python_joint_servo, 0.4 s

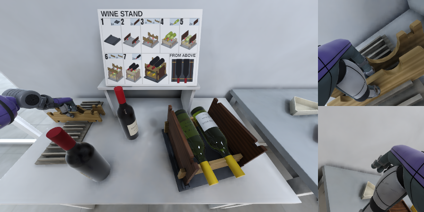R joints 118 102 -55 136 -119 90 -119, 387 -441 395, 32 -22 -92, 76 -52 39, 96, tips 15 -12 123, 21 106 124, 4 106 125, -13 107 122. L joints 96 71 -83 75 81 -38 9, 573 477 78, 1 1 -100, -100 -2 -1, 10, tips 15 -33 125, 21 -57 126, 4 -58 126, -13 -58 122. Torso joints 425. Base. Head 0 43. Camera 172 0 512, 73 0 -68, 0 -100 0
right.servo_j([2.065, 1.778, -0.967, 2.377, -2.070, 1.572, -2.072])
right.gripper.move(0.096)
right.move_thumb(0.015, -0.012, 0.123)
right.move_index(0.021, 0.106, 0.124)
right.move_middle(0.004, 0.106, 0.125)
right.move_ring(-0.013, 0.107, 0.122)
left.servo_j([1.670, 1.242, -1.457, 1.312, 1.416, -0.669, 0.149])
left.gripper.move(0.010)
left.move_thumb(0.015, -0.033, 0.125)
left.move_index(0.021, -0.057, 0.126)
left.move_middle(0.004, -0.058, 0.126)
left.move_ring(-0.013, -0.058, 0.122)
torso.move(0.425)
base.move(0.000, 0.000, 0.000)
head.move(0.001, 0.752)

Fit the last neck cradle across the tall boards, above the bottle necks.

left.servo_j([1.667, 1.240, -1.456, 1.308, 1.418, -0.668, 0.146])
left.gripper.move(0.000)
left.move_thumb(0.016, -0.046, 0.121)
left.move_index(0.021, -0.049, 0.124)
left.move_middle(0.004, -0.055, 0.125)
left.move_ring(-0.013, -0.053, 0.121)
